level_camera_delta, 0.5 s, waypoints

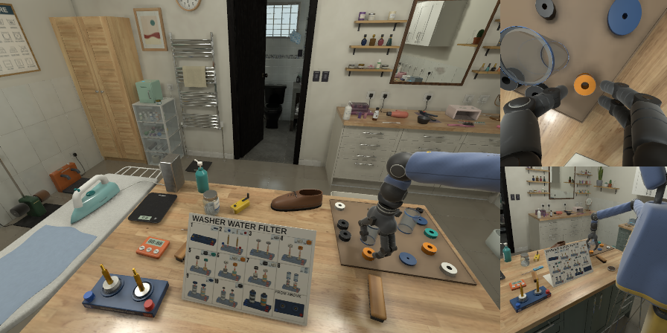R 472 721 608, 0 100 0, 29 0 -96, 55, tips 0 -40 177, 15 38 178, -15 38 178. Base. Camera 795, 0 51 86, 100 1 0

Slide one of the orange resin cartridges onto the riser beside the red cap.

R499524500500500500499t500500500i500500500m500500500 B500500500
